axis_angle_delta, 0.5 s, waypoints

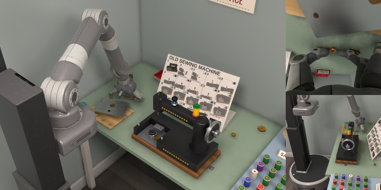R 660 230 12, 34 9 -94, -19 98 2, 23, tips 0 -25 158, 30 125 157, 0 22 160, -30 125 157. Base. Camera -494 -939 1321, 57 54 -62, 67 -74 -2

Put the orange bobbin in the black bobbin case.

position: 0.0 0.0 0.0; rotation: 0.47 -0.81 -0.35 0.1; gripper: 1.1; thumb: 0.0 0.7 0.0; index: 0.0 0.0 0.0; middle: 0.0 -0.5 0.0; ring: 0.0 0.0 0.0
base: 0.0 0.0 0.0
